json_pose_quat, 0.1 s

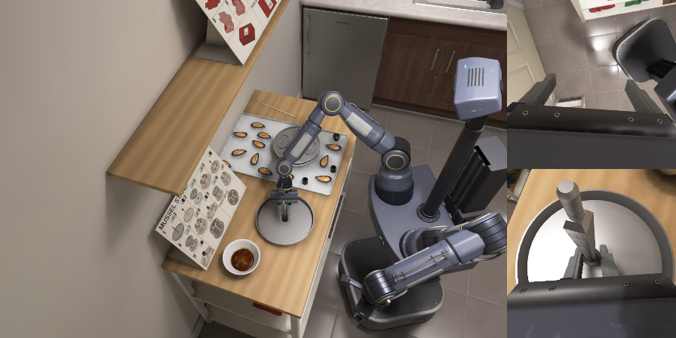R 543 -106 31, 14 63 -77, 98 -21 0, 25. L 377 343 181, 6 -6 -100, -70 -71 0, 110. Base. Camera 664 682 1503, -2 -59 -81, -98 16 -10
{"right": {"position": [0.543, -0.106, 0.031], "rotation": [0.213, -0.731, -0.591, -0.267], "gripper": 0.025}, "left": {"position": [0.377, 0.343, 0.181], "rotation": [0.016, 0.925, -0.378, 0.041], "gripper": 0.110}, "base": [0.000, 0.000, 0.000]}

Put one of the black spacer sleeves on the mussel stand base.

{"right": {"position": [0.543, -0.106, 0.026], "rotation": [0.216, -0.729, -0.592, -0.267], "gripper": 0.046}}
